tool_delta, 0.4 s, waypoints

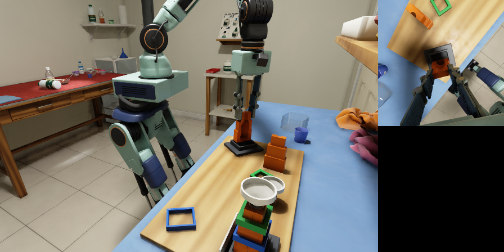R 173 230 646, -1 100 1, -94 -1 -35, 35. Camera 369, -1 39 92, 100 2 0

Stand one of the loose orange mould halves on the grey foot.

R500500510500500500465
